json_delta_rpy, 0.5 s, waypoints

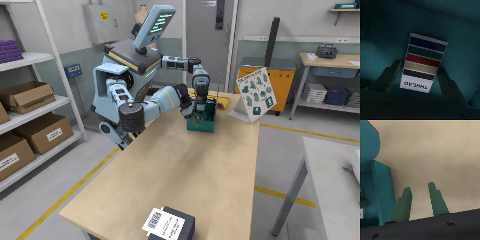R 498 -224 114, 47 1 -88, 1 -100 -1, 30. L 494 -2 16, -1 -1 -100, 1 -100 1, 68. Base. Camera 609 -1078 650, -20 84 -51, 97 22 -2

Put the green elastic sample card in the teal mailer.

{"right": {"position": {"x": 0.0, "y": 0.0, "z": 0.1}}, "left": {"position": {"x": -6.9, "y": 12.7, "z": 87.5}, "rotation": {"roll": 0.0, "pitch": 0.2, "yaw": 1.6}}, "base": {"forward": 0.1, "left": 0.0, "turn_left": 0.0}}
